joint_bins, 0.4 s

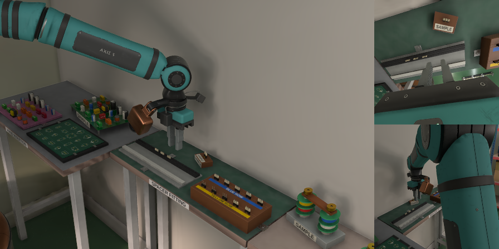R joints -12 22 92 -1 66 144, 830 160 83, 0 -1 -100, 74 -67 1, 22. Base. Camera 959 -1019 764, -7 88 -46, 100 8 1

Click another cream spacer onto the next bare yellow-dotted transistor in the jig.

123 127 137 129 119 133 51 128 128 128
